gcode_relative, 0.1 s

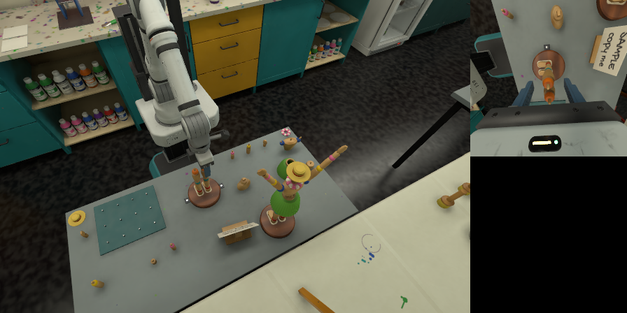R 465 -23 928, 0 0 -100, 100 -8 0, 62. Base. Camera 924 -171 1662, -49 30 -82, 51 86 1

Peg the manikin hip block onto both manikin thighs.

G91 G1 X0.2 Y8.9 Z1.9 A0.0 B-0.1 C0.3 S61.7
